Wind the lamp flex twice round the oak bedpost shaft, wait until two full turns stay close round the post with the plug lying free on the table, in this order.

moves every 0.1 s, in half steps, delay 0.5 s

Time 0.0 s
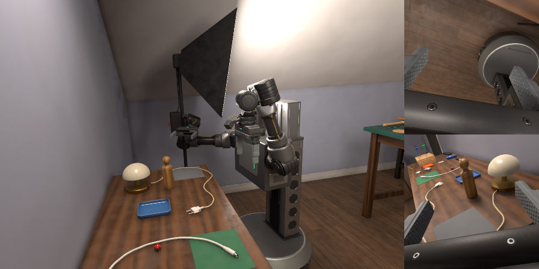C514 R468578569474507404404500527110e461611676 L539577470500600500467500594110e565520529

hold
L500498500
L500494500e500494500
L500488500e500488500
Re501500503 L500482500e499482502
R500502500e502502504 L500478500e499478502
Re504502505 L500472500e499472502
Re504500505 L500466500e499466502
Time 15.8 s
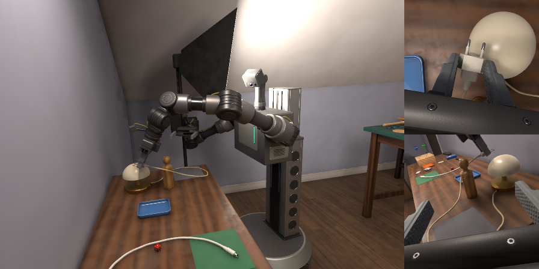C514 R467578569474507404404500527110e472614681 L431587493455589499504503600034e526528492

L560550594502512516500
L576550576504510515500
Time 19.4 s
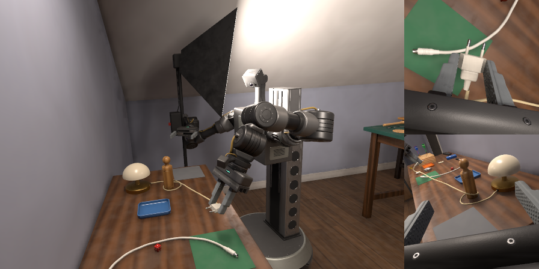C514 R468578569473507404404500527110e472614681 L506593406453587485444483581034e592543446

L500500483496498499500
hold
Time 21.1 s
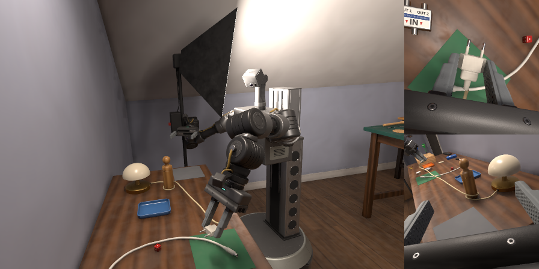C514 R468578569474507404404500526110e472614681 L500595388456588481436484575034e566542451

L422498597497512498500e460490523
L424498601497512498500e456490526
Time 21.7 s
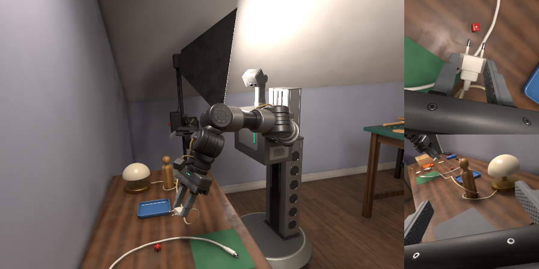C514 R468578569474507404404500527110e472614681 L478594411457589482443489582034e560539455

L418498596496526499500
L416498595496532499500
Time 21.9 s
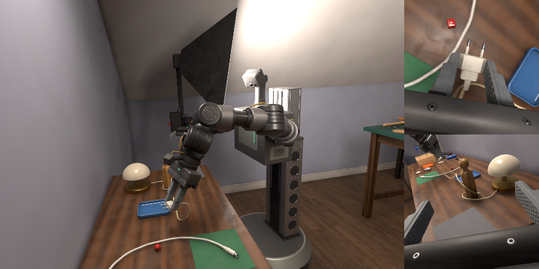C514 R468578569474507404404500527110e472614681 L470593421457589482447491584034e556538458

L419496595496538499500
L422494600494542498500e434492571
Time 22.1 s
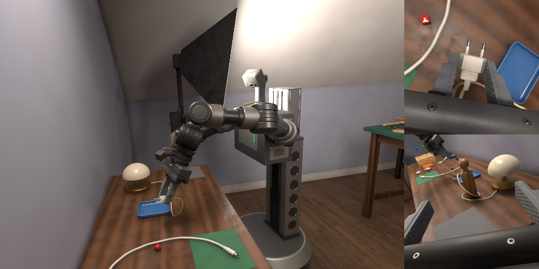C514 R468578569474507404404500527110e472614681 L463594430457589483450492586034e551537461

L432488606493546500500
L445482613490552500500
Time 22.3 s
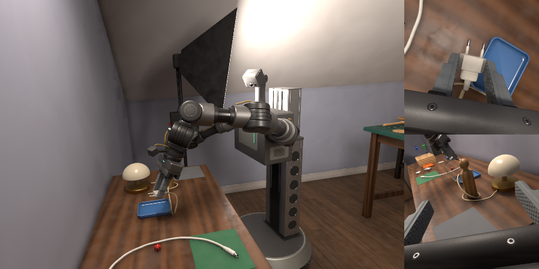C514 R468578569473507404404500527110e472614681 L456594440457589484455495589034e545537465

L464474616488556499500
L477468620485558497500
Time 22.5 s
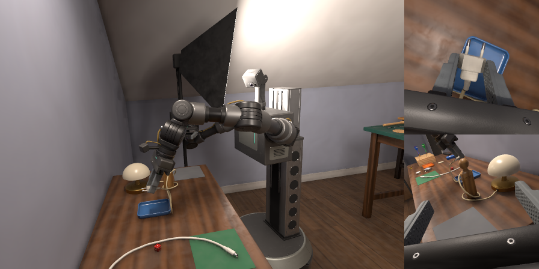C514 R468578569473507404404500527110e472614681 L448593449456589487465496594034e538537471

L484472622482556498500
L488484625481554499500
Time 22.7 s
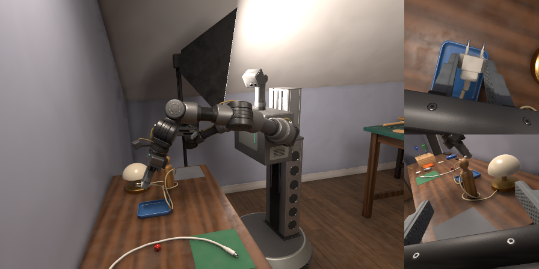C514 R468578569473507404404500527110e472614681 L440593458455589492478498597034e532536478

L494494622480556501500e495470535
L500500614477560501500
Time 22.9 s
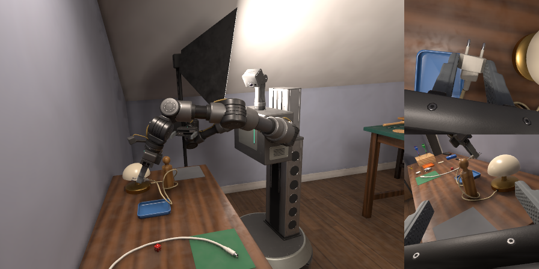C514 R467578569473507404404500527110e472614681 L435592469455589496494501600034e528535483

L510506603476566503500
L513514598478570504500
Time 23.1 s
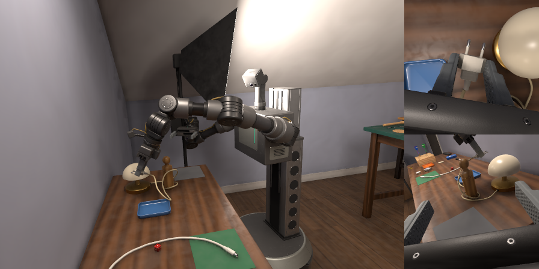C514 R468578569474507404404500527110e472614681 L432589480455589501513506599034e526532488

L523526593478572504500
L533538593478572504500
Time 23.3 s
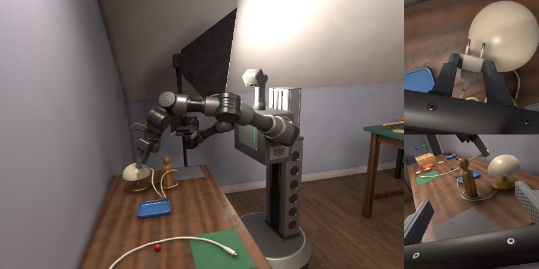C514 R468578569474507404404500527110e472614681 L431587492456590503531512594034e524530492

L551546593479572505500
L567550587482570505500e516490484
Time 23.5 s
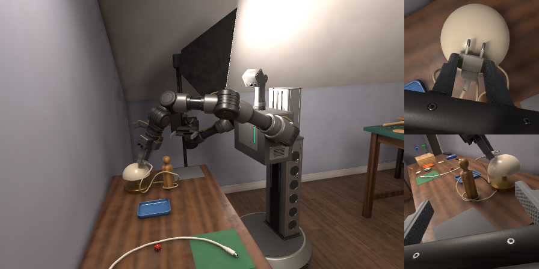C514 R467578569474507404404500526110e472614681 L431587503456590505549519585034e524527495

L588546570483572503500
L607538553483574500500
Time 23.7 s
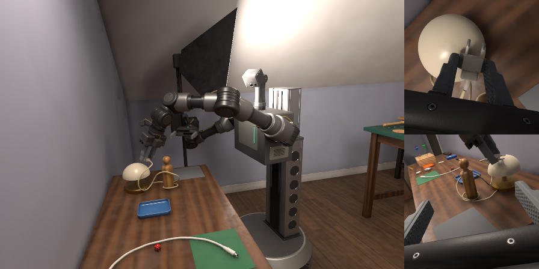C514 R468578569474507404404500526110e472614681 L432588513456590508567526570034e525525497

L620528531483576500500
L623522511483574500500
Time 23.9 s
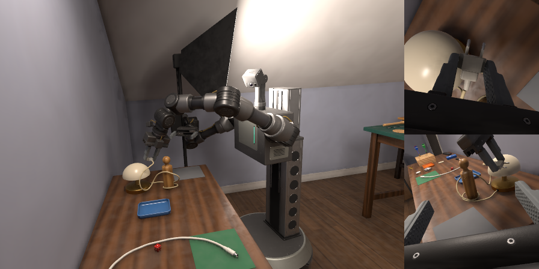C514 R468578569474507404404500526110e472614681 L435592522458590511581532550034e525525497

L623516487481574499500e558474455
L622512467479574495500e561470460
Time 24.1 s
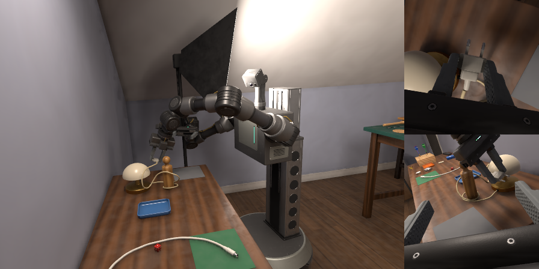C514 R468578569474507404404500526110e472614681 L440596531459590515589536528034e526524495

L616508446477574494500e566470460
L608506431478574497500e565488450
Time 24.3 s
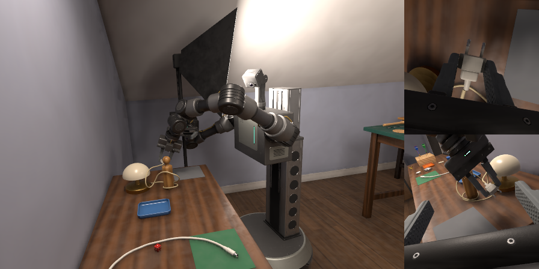C514 R467578569474507404404500526110e472614681 L450600536462591519592538503034e530522492

L593502413477574499500e564498445
L580502400476574500500e559510446
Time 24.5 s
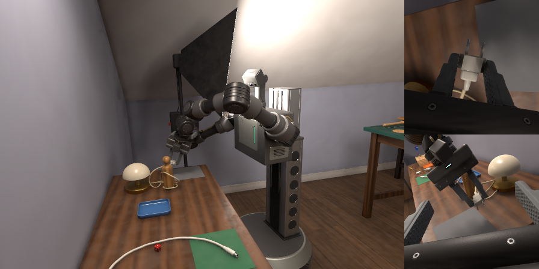C514 R468578569474507404404500526110e472614681 L462603538467592522590538478034e534521487

L563500390474572499500e553514451
L550500384474572499500e546520457
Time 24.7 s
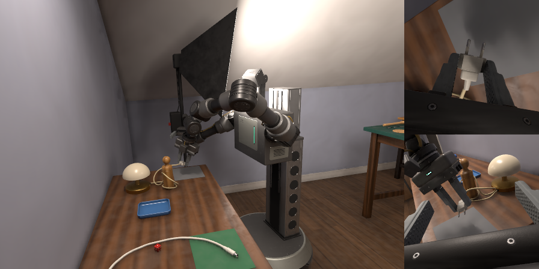C514 R468578569474507404404500526110e472614681 L473604536473593523582535454034e540518483

L539498379472572498500e535524463
L533498373469572496500e529518471
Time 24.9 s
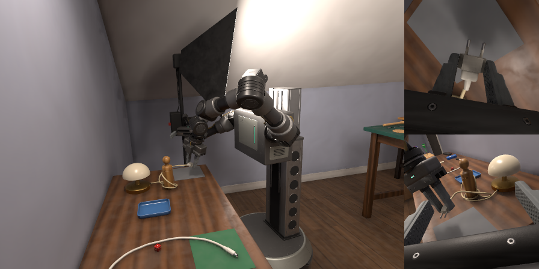C514 R468578569474507404404500526110e472614681 L484605530479595522568530433034e547516479

L528500369467568495500e523504484
L525498367466562494500e523492494
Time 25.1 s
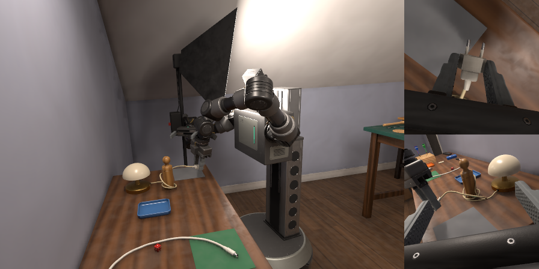C514 R468578569474507404404500526110e472614681 L492605521484597519549525416034e553517473

L520498368470556494500e522492496
L512500365473554494500e521496495
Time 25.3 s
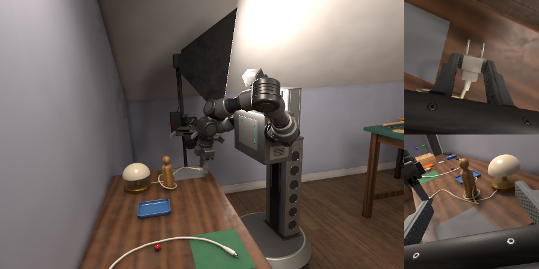C514 R468578569474507404404500526110e472614681 L497605510488598515527518405034e557519468

L503502364475550495500
L497504365476546496500
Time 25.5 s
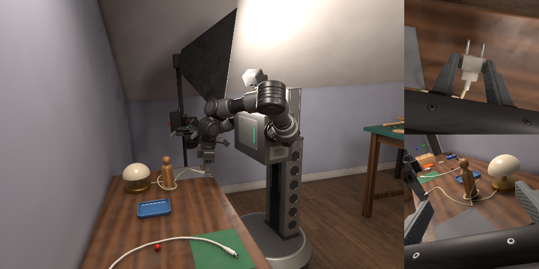C514 R468578569474507404404500526110e472614681 L500605499491599508503509400034e561521465

L489506367479542495500e500520486
L482508369479540495500e491530484
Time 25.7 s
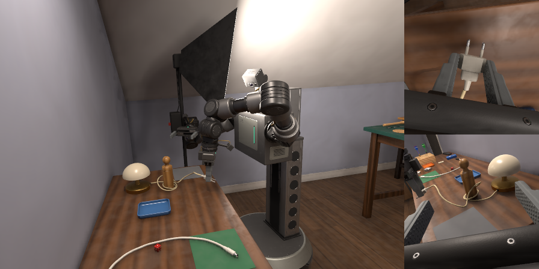C514 R468578569474507404404500526110e472614681 L503605486493600499482498402034e563520464

L472508370481536496500e483532486
L467508371479534498500e477538487
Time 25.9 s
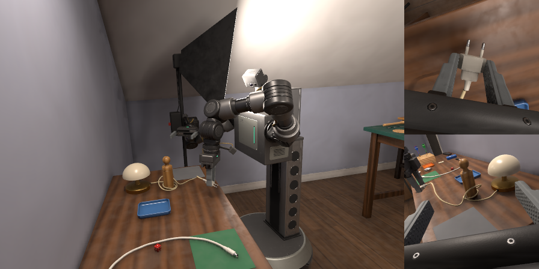C514 R468578569474507404404500526110e472614681 L504605474494600492464491407034e565520463

L459508375479532498500e469542489
L454510379481530499500e462548491
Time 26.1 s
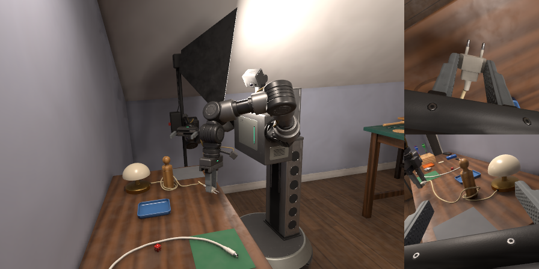C514 R468578569474507404404500527110e472614681 L504605462494599486449484415034e567521462

L453510388483526500500e458548493
L455508402484520502500e457544500
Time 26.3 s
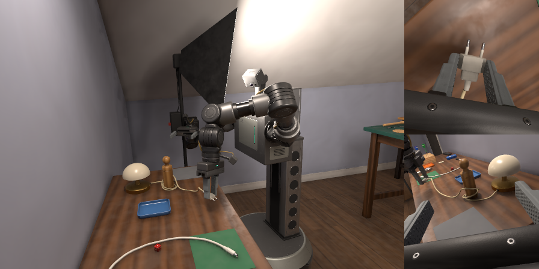C514 R468578569474507404404500527110e472614681 L502606450493598481438481424034e566523461

L465506423487514501500
L475504437489510502500
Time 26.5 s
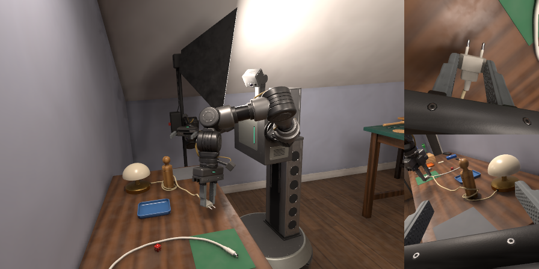C514 R468578569473507404404500527110e472614681 L499607438492597476429477433034e564526459

L490504454
L504504466
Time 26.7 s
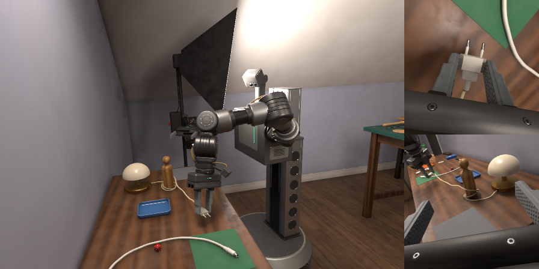C514 R468578569473507404404500527110e472614681 L495608427489595471422474443034e561531459

hold
R503500495
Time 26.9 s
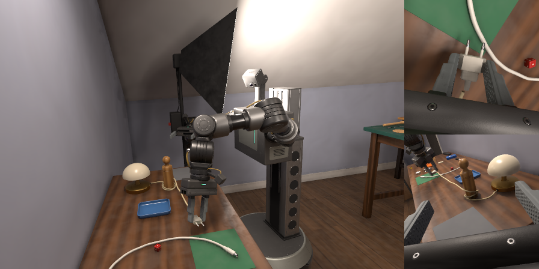C514 R467578569473507404404500527110e472614681 L490609418486594469418472451034e557535459

hold
L507506486495494497500
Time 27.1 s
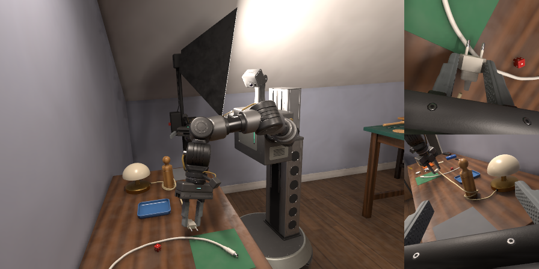C514 R467578570473507404404500527110e472614681 L486609414484593467415470456034e553537459

L503508499493492495500
L493512517493492493500
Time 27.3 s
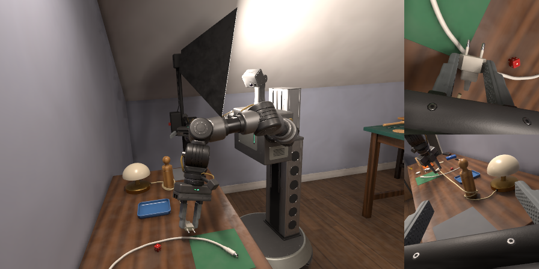C514 R467578570473507404404500527110e472614681 L485609413483593467415469458034e553538459

R499500497 L484512535491492492500
L476514549492494490500
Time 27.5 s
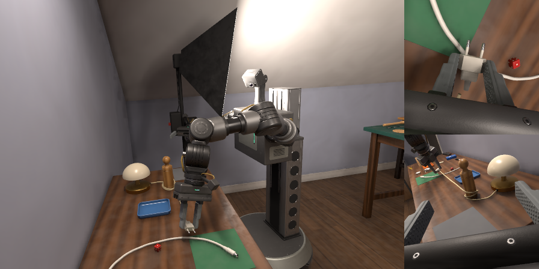C514 R467578570473507404404500527110e472614681 L485609413483593467415469458034e553538459

R499500502 L472514559494494491500
R499500504 L472516563497496491500
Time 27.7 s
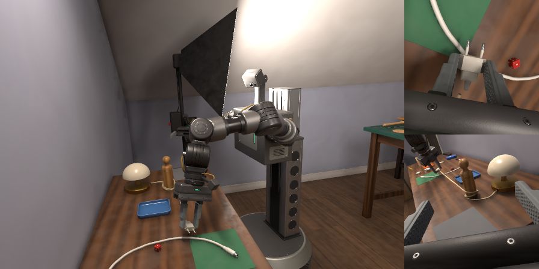C514 R468578569473507404404500527110e472614681 L485609413483593466415469458034e553538460

L475520558
L477520547501500496500
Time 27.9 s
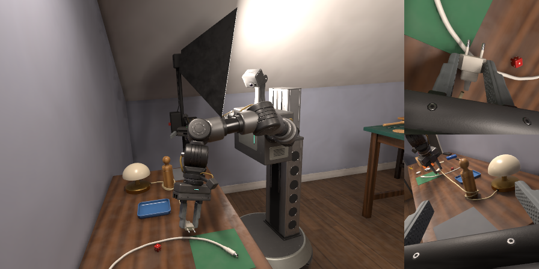C514 R468578569474507404404500526110e472614681 L485610415485592464415470457034e551537461

L485516536
L491512523502500497500
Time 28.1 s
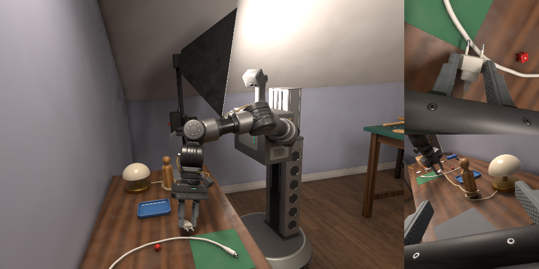C514 R468578568474507404404500526110e472614681 L483612418489592462415471456034e548537463

hold
R501498498 L502500501
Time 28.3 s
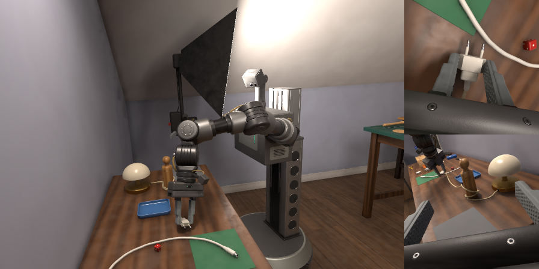C514 R468578569474507404404500526110e472614681 L480613424492591460415473455034e543538466

hold
hold
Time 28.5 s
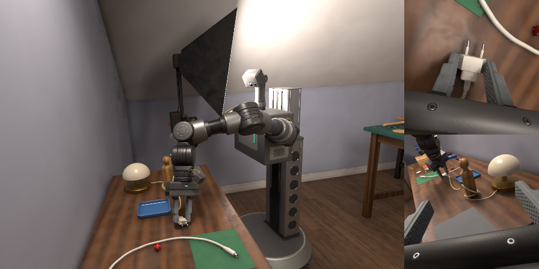C514 R468578569474507404404500526110e472614681 L477615430494591460414475455034e540538468

R500500500 L500500500
L500500500499500502515
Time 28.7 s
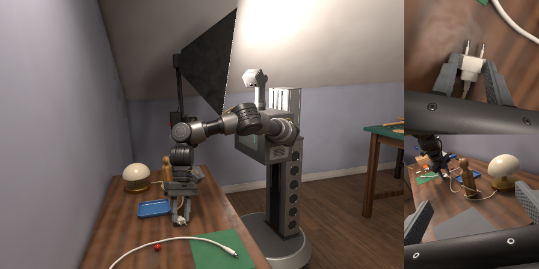C514 R468578569474507404404500526110e472614681 L476616432494592461414476455034e539539469

L500500500499500502512
hold
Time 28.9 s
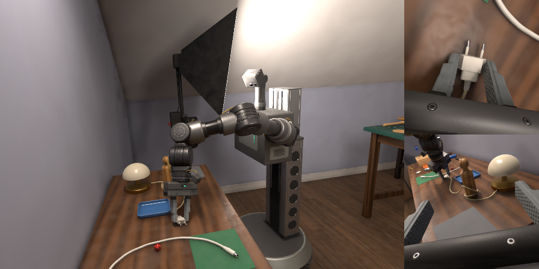C514 R468578569474507404404500526110e472614681 L476617433495592461414476455034e538539470

hold
hold
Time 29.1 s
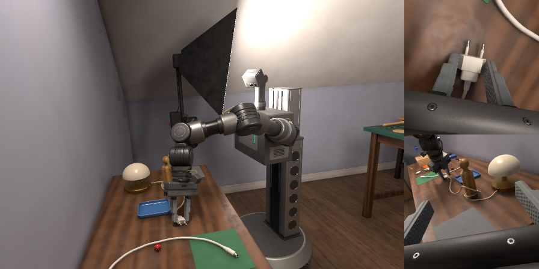C514 R468578569474507404404500527110e472613681 L477617433495592461414476455034e538539470

hold
L501502498
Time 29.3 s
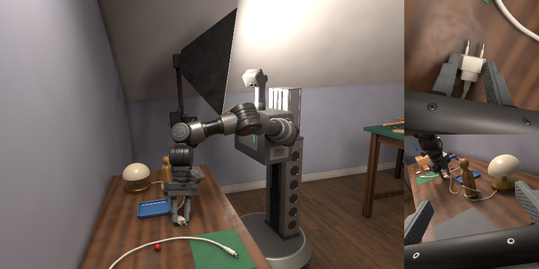C514 R468578569474507404404500527110e472614681 L476616432495592461414476455039e538539470

L501488498
L501472498
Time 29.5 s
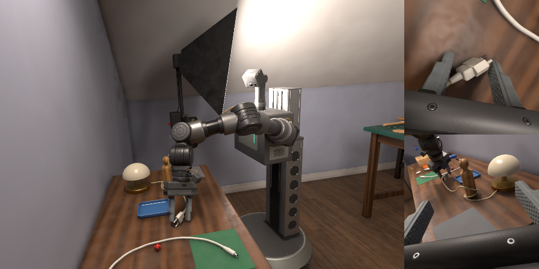C514 R468578569474507404404500527110e472614681 L476616433494592461414475455047e539539469

L503446499
L507430500499500502506
L522414493498500506500
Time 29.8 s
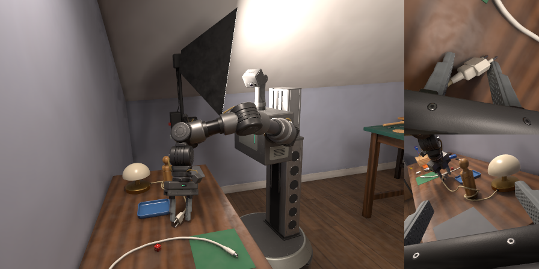C514 R468578569474507404404500527110e472614681 L476616433494592461414475455045e539539469

L538408487498500511512
L550410481497500512500
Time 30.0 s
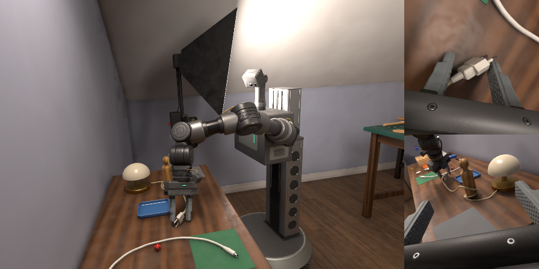C514 R468578569474507404404500526110e472614681 L477615432494592461414476455046e539538469

L551418482497500515506
L543432486497500512500
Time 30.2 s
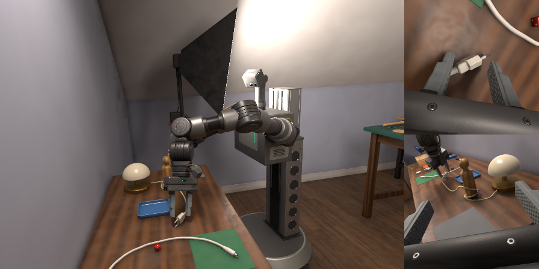C514 R468578569474507404404500526110e472614681 L477610432494592461414475455046e539536470

L532448488498500511500e557466491
L519470494
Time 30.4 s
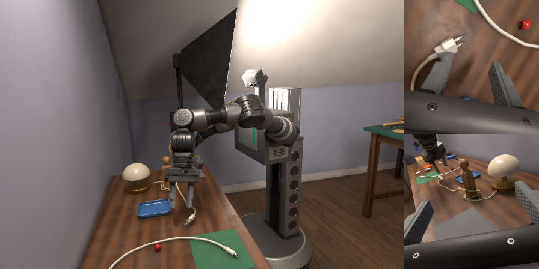C514 R467578569474507404404500526110e472614681 L479601432492591460415473455057e542532470

hold
hold
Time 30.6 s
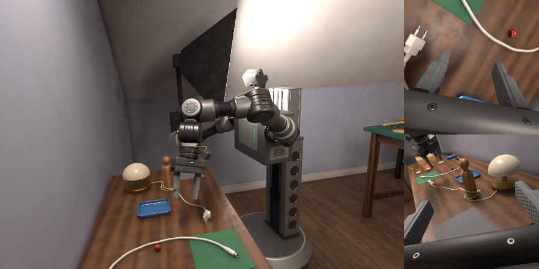C514 R468578569474507404404500526110e472614681 L484593430488590459416469456064e550527468

hold
hold
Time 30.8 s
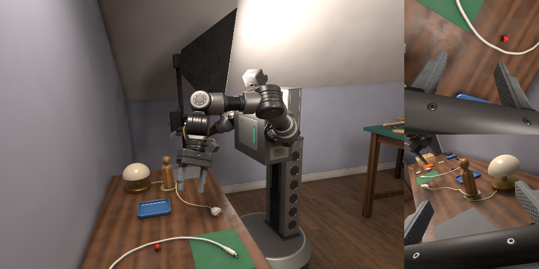C514 R468578569474507404404500526110e472614681 L488586429484589458417464456064e557524465

hold
L500498500
